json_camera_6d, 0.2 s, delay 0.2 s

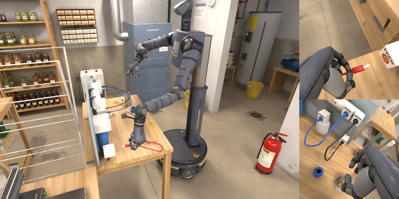R -132 -178 1458, 7 94 33, -91 19 -36, 8, tips 18 30 106, 18 64 108, 6 43 74, -10 41 66, -21 40 60. L -109 274 1041, -44 72 54, -37 -69 62, 0, tips 18 -38 107, 19 -52 108, 7 -45 63, -10 -44 56, -22 -42 51. Base. Camera 766, -1 -89 -45
{"right": {"position": [-0.132, -0.178, 1.458], "rotation": [0.400, 0.280, -0.873, -0.914, 0.192, -0.357], "gripper": 0.008, "thumb": [0.018, 0.030, 0.106], "index": [0.018, 0.064, 0.108], "middle": [0.006, 0.043, 0.074], "ring": [-0.010, 0.041, 0.066], "little": [-0.021, 0.040, 0.060]}, "left": {"position": [-0.109, 0.274, 1.041], "rotation": [-0.815, -0.073, -0.574, -0.374, -0.691, 0.619], "gripper": 0.000, "thumb": [0.018, -0.038, 0.107], "index": [0.019, -0.052, 0.108], "middle": [0.007, -0.045, 0.063], "ring": [-0.010, -0.044, 0.056], "little": [-0.022, -0.042, 0.051]}, "base": [0.000, 0.000, 0.000]}

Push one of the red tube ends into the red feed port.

{"right": {"position": [-0.132, -0.179, 1.458], "rotation": [0.400, 0.279, -0.873, -0.914, 0.193, -0.357], "gripper": 0.008, "thumb": [0.018, 0.030, 0.106], "index": [0.018, 0.063, 0.108], "middle": [0.007, 0.043, 0.074], "ring": [-0.010, 0.041, 0.065], "little": [-0.021, 0.040, 0.060]}, "left": {"position": [-0.116, 0.281, 1.042], "rotation": [-0.823, -0.047, -0.567, -0.382, -0.692, 0.612], "gripper": 0.000, "thumb": [0.020, -0.055, 0.096], "index": [0.023, -0.035, 0.097], "middle": [0.007, -0.046, 0.062], "ring": [-0.011, -0.044, 0.055], "little": [-0.022, -0.042, 0.050]}, "base": [0.000, 0.000, 0.000]}
